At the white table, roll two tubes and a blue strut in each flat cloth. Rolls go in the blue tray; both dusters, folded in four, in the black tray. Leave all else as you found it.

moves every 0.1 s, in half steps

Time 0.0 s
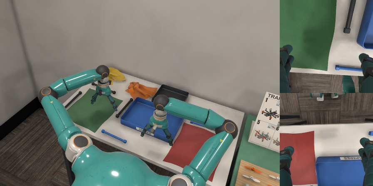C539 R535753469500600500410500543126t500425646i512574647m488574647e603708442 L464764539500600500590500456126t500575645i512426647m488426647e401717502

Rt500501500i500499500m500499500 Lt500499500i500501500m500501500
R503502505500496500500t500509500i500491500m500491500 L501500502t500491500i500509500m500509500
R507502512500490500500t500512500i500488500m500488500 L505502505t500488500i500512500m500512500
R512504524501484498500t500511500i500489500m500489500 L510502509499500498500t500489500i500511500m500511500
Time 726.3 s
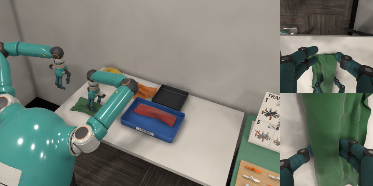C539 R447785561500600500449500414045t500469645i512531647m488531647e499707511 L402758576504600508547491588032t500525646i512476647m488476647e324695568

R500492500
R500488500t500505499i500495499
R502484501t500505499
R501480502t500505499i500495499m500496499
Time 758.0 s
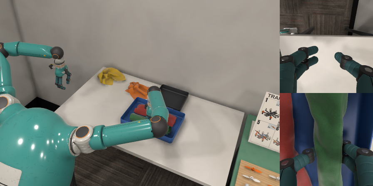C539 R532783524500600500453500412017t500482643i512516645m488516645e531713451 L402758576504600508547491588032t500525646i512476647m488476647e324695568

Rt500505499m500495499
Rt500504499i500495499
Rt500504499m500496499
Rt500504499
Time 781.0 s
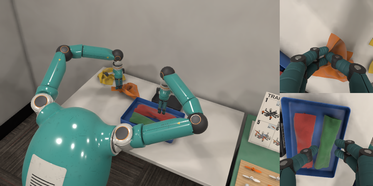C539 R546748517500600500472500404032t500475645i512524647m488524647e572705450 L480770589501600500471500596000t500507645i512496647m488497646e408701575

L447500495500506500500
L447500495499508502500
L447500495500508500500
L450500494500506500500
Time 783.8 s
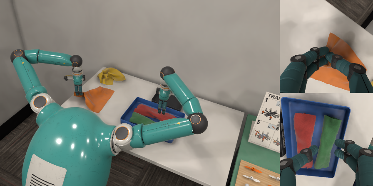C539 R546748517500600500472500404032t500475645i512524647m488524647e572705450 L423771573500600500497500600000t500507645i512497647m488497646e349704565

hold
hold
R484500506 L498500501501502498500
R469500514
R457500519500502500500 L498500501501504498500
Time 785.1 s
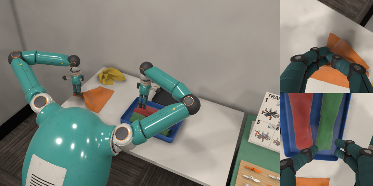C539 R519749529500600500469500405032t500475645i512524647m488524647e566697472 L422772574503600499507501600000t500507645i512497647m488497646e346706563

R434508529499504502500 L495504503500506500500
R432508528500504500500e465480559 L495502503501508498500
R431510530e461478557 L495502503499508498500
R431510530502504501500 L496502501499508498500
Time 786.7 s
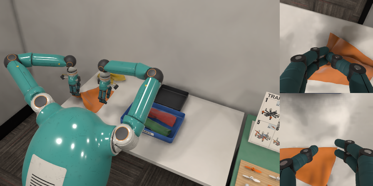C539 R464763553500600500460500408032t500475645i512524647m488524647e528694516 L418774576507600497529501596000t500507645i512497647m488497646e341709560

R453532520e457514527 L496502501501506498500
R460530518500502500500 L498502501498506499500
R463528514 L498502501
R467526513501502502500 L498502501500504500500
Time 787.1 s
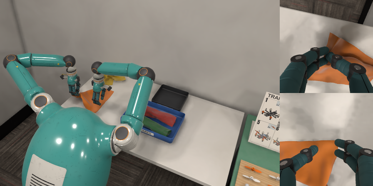C539 R455770556500600499459500409032t500475645i512524647m488524647e519698522 L417775576508600496533501595000t500507645i512497647m488497646e340709560

R471524513 L498502501501504498500
R483514508500502500500 L498500501
R495504503
L500500500
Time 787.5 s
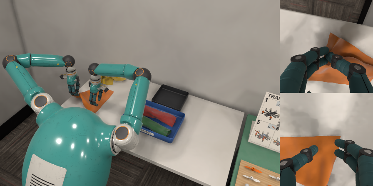C539 R451773558500600499458499409032t500475645i512524647m488524647e515700524 L417775576509600496534501594000t500507645i512497647m488497646e339709559

hold
R500500500
R498504499 L500502500
R496508501500502500500 L500504500500502500500
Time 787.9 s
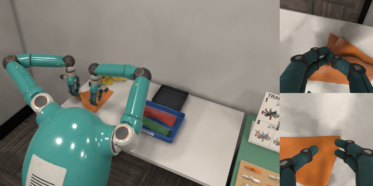C539 R451773558500600500458500409032t500475645i512524647m488524647e515700524 L417775576509600496534501594000t500507645i512497647m488497646e339709559

R494514500500504500500 L500506500
R493516502502504501500 L498506499502504501500
R491516502502504501500 L498506499
R491516502500504500500e489502503 L500506500500504500500
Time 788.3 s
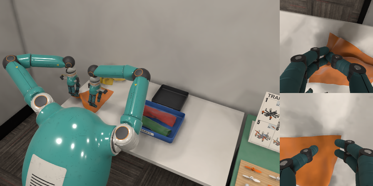C539 R449776558500600500455500411032t500475645i512524647m488524647e514702525 L416776576508600497536500593000t500507645i512497647m488497646e339710559

R491518502500506500500 L500508500
R491520502500506500500 L498508499500504500500
R491520502500504500500 L499506498
R491518504500504500500 L501506498500504500500
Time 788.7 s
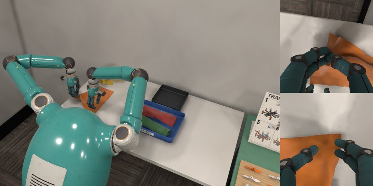C539 R448780559500600500452500412032t500475645i512524647m488524647e512703526 L416778576508600496538500592000t500507645i512497647m488497646e339710560

R491516502500504500500 L500508500
R493516502502504501500
R493514502502504501500 L498504499502502501500
R496510501 L498504499
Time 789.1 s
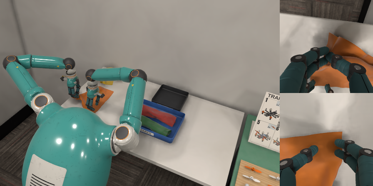C539 R446784559500600501449500414032t500475645i512524647m488524647e510705527 L416779576508600496540500592000t500507645i512497647m488497646e339710560

R498506499 L500504500500502500500
hold
R500500500
hold
hold
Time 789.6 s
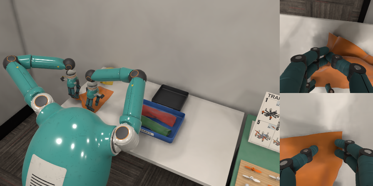C539 R446785559500600501449501414032t500475645i512524647m488524647e510705527 L416780576508600496541500591000t500507645i512497647m488497646e339711560

R500506500
R500512500
R500516500
R500514500
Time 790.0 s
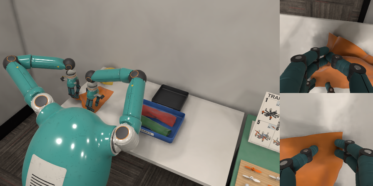C539 R446786559500600501449500414031t500475645i512524647m488523647e510706528 L416780576508600496541500591000t500507645i512497647m488497646e339711560

hold
R499510502i500501500
R501508502m500502500
R502506501
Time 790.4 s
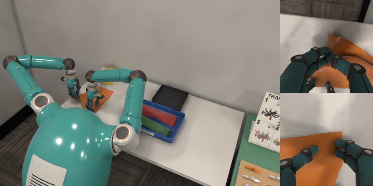C539 R446786559499600501449500414031t500475645i512524646m488523646e510706528 L416780576508600496541500591000t500507645i512497647m488497646e339711560

Rt500500501i500501501m500502501
R500506500
hold
hold
Rt500499500m500502501
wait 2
Rt500505500i500495500m500496500
Rm500495500
Rt500505500
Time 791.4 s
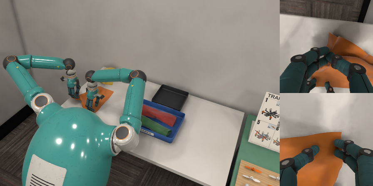C539 R445786560499600501449500414026t500478646i512521646m488521646e510706528 L416780576508600496541500591000t500507645i512497647m488497646e339711560

Rt500505500i500496500m500495500
Rt500505500i500496500m500496500
Rt500505500i500496500m500496500
Rt500505500i500496500m500496500
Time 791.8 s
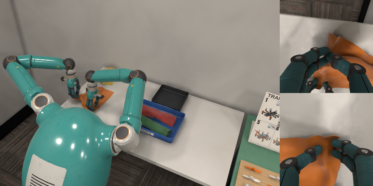C539 R445786560500600501449501414016t500484645i512517646m488516646e510706528 L416780576508600496541500591000t500507645i512497647m488497646e339711560

Rt500505500i500496500m500496500
Rt500505500i500496500m500496500
Rt500505500i500496500m500496500
Rt500504500i500496500m500496500
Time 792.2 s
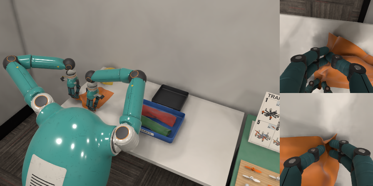C539 R445786560500600501449501414005t500490645i512513646m488512646e510706528 L416780576508600496541500591000t500507645i512497647m488497646e339711560

Rt500504501i500496501m500496501
Rt500504501i500496501m500496501
Rt500504500i500496500m500496500
R501506498498502499500t500506500i500495500m500494500
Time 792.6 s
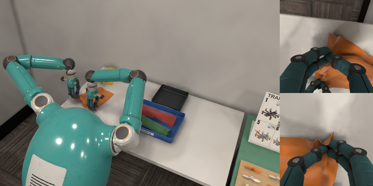C539 R445786560500600501449501414000t500493646i512509647m488508647e510706528 L416780576508600496541500591000t500507645i512497647m488497646e339711560

Rt500501499i500494499
Rm500494499
Ri500494499m500498499
Ri500494499
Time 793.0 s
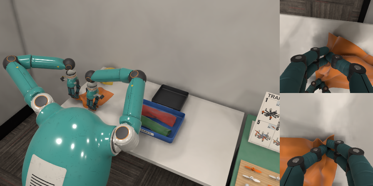C539 R445786559500600501448500414000t500493646i512505647m488505647e510706528 L416780576508600496541500591000t500507645i512497647m488497646e339711560

Rt500505498i500497499m500495498
R502506501t500515493i500490495m500488495
Rt500524486i500483490m500481490
R502506501t500525484i500481489m500480489
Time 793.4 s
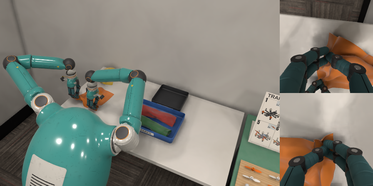C539 R445786559500600501448500414000t500499643i512502646m488501646e510706528 L416780576508600496541500591000t500507645i512497647m488497646e339711560

Rt500520487
R500504500
R500504500
hold
R502506501
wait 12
R500498500
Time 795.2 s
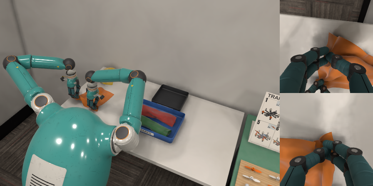C539 R445786559500600500448500414000t500501642i512501645m488497644e510707528 L416780576508600496541500591000t500507645i512497647m488497646e339711560

R500496500500498500500
R500492500
R500488500
R500486500
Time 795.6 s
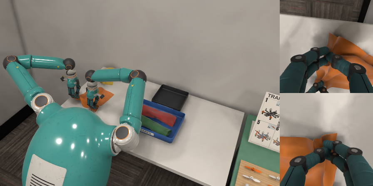C539 R446785559500600500449500414000t500501642i512501645m488497643e510706528 L416780576508600496541500591000t500507645i512497647m488497646e339711560

R500486500500498500500
R500488500
R500490500
hold
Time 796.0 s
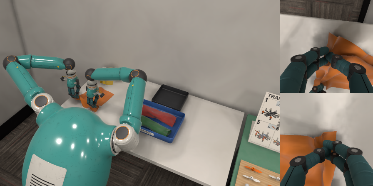C539 R446782559500600500450500413000t500501642i512501645m488497643e510705527 L416780576508600496541500591000t500507645i512497647m488497646e339711560

Rt500509495i500491496m500496497
hold
Rt500506497i500494497m500498499
Rt500502499i500496498m500501500
Rt500498501i500499500m500503502
Rt500495502i500501501m500506503
Rt500495501i500501500
Rt500495501i500501500m500506502
hold
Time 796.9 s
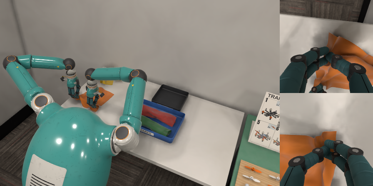C539 R446782559500600500450500413000t500498642i512504646m488499644e510705527 L416780576508600496541500591000t500507645i512497647m488497646e339711560

Rt500496501m500505502
Rt500494501i500502500m500508502
R501500502t500485502i500511501m500517503
R501500502498500499500t500475503i500518502m500526504
R501502502t500471503i500522501m500532504
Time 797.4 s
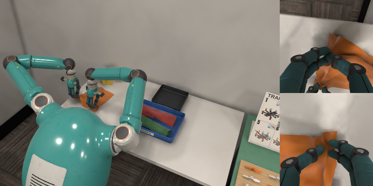C539 R446782560500600500450500413017t500482644i512516647m488516647e510705527 L416780576508600496541500591000t500507645i512497647m488497646e339711560

R501502504t500480501i500517500
R501502504t500491500
R501502502m500503499
Rt500501500
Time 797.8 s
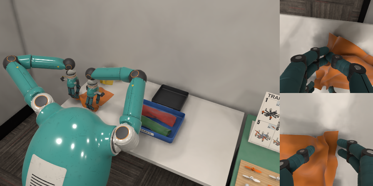C539 R446782560500600500450500413044t500468645i512529647m488530647e510706528 L416780576508600496541500591000t500507645i512497647m488497646e339711560

R501502502
Ri500499500m500499500
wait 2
Rt500501501m500499500
hold
Rt500501501
Rt500501500
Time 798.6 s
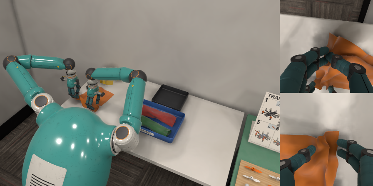C539 R446783561500600500450500413041t500471645i512528647m488529647e510706528 L416780576508600496541500591000t500507645i512497647m488497646e339711560

hold
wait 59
R500500500505502497500t500501500i500498500m500498500
R502500501509504496500i500499500
R502500501514506494500
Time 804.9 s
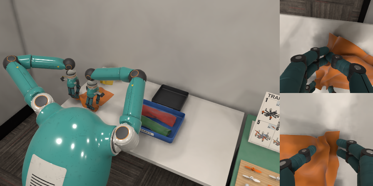C539 R446783561501600502449502414040t500471645i512528647m488528647e510705527 L416780576508600496541500591000t500507645i512497647m488497646e339711560

R504500501516508494500e490474491
R502502501517508492500
R503502503517508492500
R501502502514508494500
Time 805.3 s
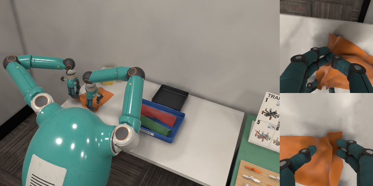C539 R447783561508599515444517419038t500472645i512527647m488527647e507700526 L416780576508600496541500591000t500507645i512497647m488497646e339711560

R502500501511506497500
R502500501507502498500
hold
R500500500
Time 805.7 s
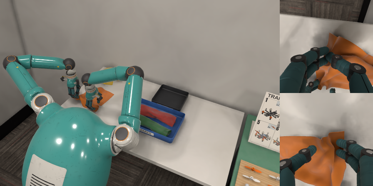C539 R448783562510597520443522421038t500472645i512527647m488527647e506698525 L416780576508600496541500591000t500507645i512497647m488497646e339711560

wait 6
R500502500
R500504500500502500500
R500506500
R499506502
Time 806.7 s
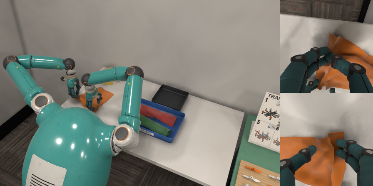C539 R447784562510597520442522421038t500472645i512527647m488527647e506699525 L416780576508600496541500591000t500507645i512497647m488497646e339711560

R500506500
R500504500
R500504500
hold
R500500500
Ri500501500
hold
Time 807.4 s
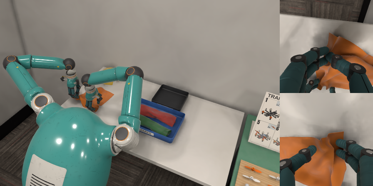C539 R447784562510597520442522422038t500472645i512527646m488527647e506699525 L416780576508600496541500591000t500507645i512497647m488497646e339711560

hold
hold
hold
hold
hold
Ri500501500
hold
hold
hold
hold
hold
hold
Ri500501501
hold
hold
hold
hold
hold
hold
hold
hold
Ri500502500
hold
hold
hold
hold
hold
hold
hold
hold
Ri500501500
hold
hold
hold
hold
hold
hold
hold
hold
hold
hold
hold
Ri500501501
hold
hold
hold
hold
hold
Ri500501500
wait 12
R500502500502500501500
R500504500
Ri500502500
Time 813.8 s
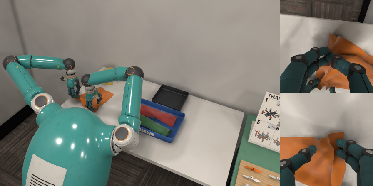C539 R447784562510597520442522422038t500472645i512527646m488527647e506699525 L416780576508600496541500591000t500507645i512497647m488497646e339711560

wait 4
R499504498i500502501m500501500
R497504495
R495504495
R496504493498500501500m500502500
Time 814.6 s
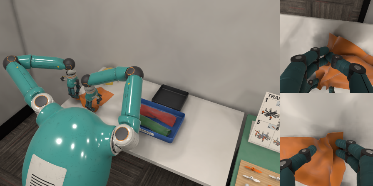C539 R447785561510597521442522422037t500472645i512526646m488526647e505699525 L416780576508600496541500591000t500507645i512497647m488497646e339711560

R494504490498502501500i500504502
R494504490
R493504490i500505502m500502500
R493504488498502501500i500506501
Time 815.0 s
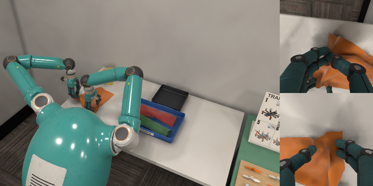C539 R446785559509598519441521422037t500472645i512524646m488527646e505699525 L416780576508600496541500591000t500507645i512497647m488497646e339711560

R493506488
R494506490i500507501
R494506490
R494506490498500501500i500508502
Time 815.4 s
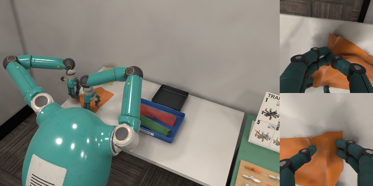C539 R445785557509598518440520422037t500472645i512525646m488527646e505699525 L416780576508600496541500591000t500507645i512497647m488497646e339711560

R494506492498502501500
R496506493i500508502
Rm500501501
Ri500509502
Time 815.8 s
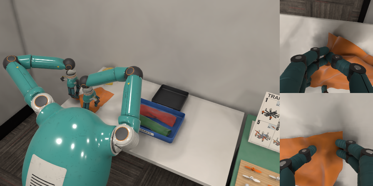C539 R444785556508598517439519423038t500472645i512525646m488527646e505699525 L416780576508600496541500591000t500507645i512497647m488497646e339711560

hold
Ri500509502
Ri500509502
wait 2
R500508500496498501500
R500508500491498504500
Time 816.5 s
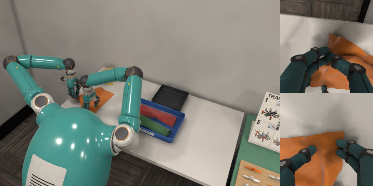C539 R444785556507599515440516422038t500472645i512527646m488527647e505699526 L416780576508600496541500591000t500507645i512497647m488497646e339711560

R501510502488498507500
R501510502485498508500i500509502
R501512502483496508500
R501512502484496506500i500507502
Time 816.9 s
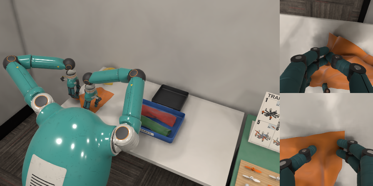C539 R444785557501600504441504420039t500472645i512529647m488527647e509704527 L416780576508600496541500591000t500507645i512497647m488497646e339711560

R501512502486498504500e502518507
R500512500488498505500i500506502
Ri500505502
hold
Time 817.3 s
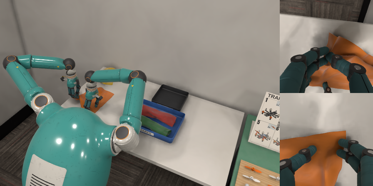C539 R444786557498600498441497419041t500472645i512531648m488528647e510707528 L416780576508600496541500591000t500507645i512497647m488497646e339710560

Ri500502501m500499500
R499510498498500499500i500501501
Ri500500501
Ri500499500
Ri500499500
Ri500498500
R500508500
Ri500497500
R501506498i500497499
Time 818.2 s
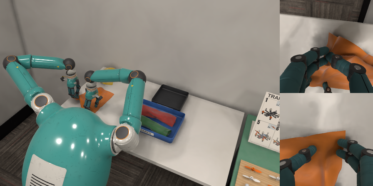C539 R444786557499600497441497419039t500472645i512529648m488527647e509707528 L416780576508600496541500591000t500507645i512497647m488497646e339710560

Rt500500501i500497499
Ri500497499
hold
Ri500499500
Ri500501500
Ri500501500
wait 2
R500506500t500505500i500495500m500494500
R501506502
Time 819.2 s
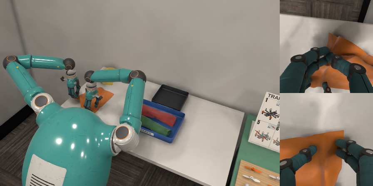C539 R444786557499600498441498419034t500474646i512525647m488525647e510707528 L416780576508600496541500591000t500507645i512497647m488497646e339710560

R501506502t500506500i500495500m500494500
R501506502t500505500i500495500m500494500
R503506503t500505500i500495500m500494500
R503506503t500505500i500495500m500494500
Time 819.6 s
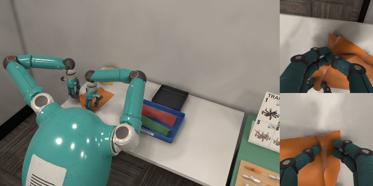C539 R445786558499600498441497419021t500480645i512519647m488518647e510707528 L416780576508600496541500591000t500507645i512497647m488497646e339710560

R503506503t500505500i500495500m500494500
R503506503t500504500i500495500m500494500
R503506503t500504501i500495500m500494500
R503506505t500504501i500495500m500494500
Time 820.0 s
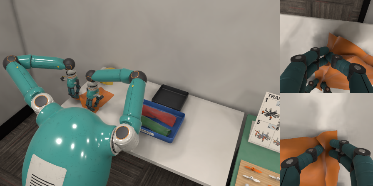C539 R445786559499600497441497419009t500486645i512514647m488511647e510708528 L416780576508600496541500591000t500507645i512497647m488497646e339710560

R503506505t500504500i500495500m500494500
R503508503t500505500i500495500m500494500
R503508503t500505500i500494500m500494500
R503506505i500494500m500494500
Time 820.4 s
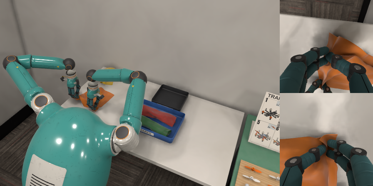C539 R446786560498600497441497419000t500490645i512510647m488505647e511708528 L416780576508600496541500591000t500507645i512497647m488497646e339710560

R503506503t500505500i500494499m500495499
Rt500506500i500493499m500498499
R502508501t500501499i500493499
Rt500506497i500494497m500493497
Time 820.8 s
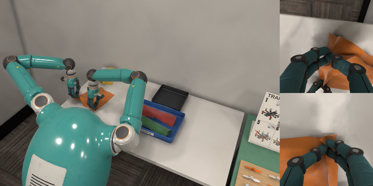C539 R446785560498600497441497419000t500491646i512506648m488506648e511708528 L416780576508600496541500591000t500507645i512497647m488497646e339710560

Rt500516491i500486493m500484493
Rt500526486i500480489m500478489
Rt500528483i500479488m500476487
Rt500527484
